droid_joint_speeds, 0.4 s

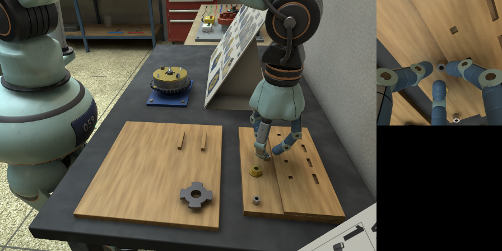R joints 18 42 79 3 53 41, 547 -185 906, -2 1 -100, 49 -87 -1, 19, tips 0 -18 147, 15 9 147, -15 9 146. Torso joints 282. Base. Camera 443 -610 1246, -11 82 -57, 99 11 -3

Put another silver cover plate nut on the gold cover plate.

[0.00, 0.00, 0.00, 0.00, 0.00, 0.05, 0.87, 0.000, 0.000, 0.000, 0.000, 0.000, 0.000, 0.000, 0.000, 0.000, 0.000, 0.000, 0.000, 0.000]
